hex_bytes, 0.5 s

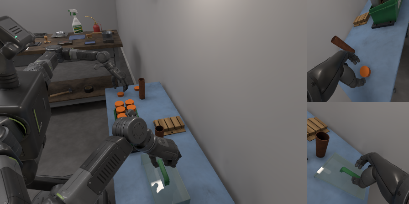R 34 522 384, 0 100 -1, 96 0 29, 34, tips 15 22 124, 24 71 125, 6 71 125, -10 40 66, -21 39 60. L -222 604 1022, 1 100 0, -91 1 41, 57, tips 15 -11 124, 24 -83 125, 7 -83 125, -10 -40 66, -22 -40 59. Base. Camera 659, 0 57 82, 100 0 0

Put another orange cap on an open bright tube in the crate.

800800800800800800A4F80080080080080080080080080080080080080080080081E7F4803800800800667800800800800800800800800800800800800800800800800800800
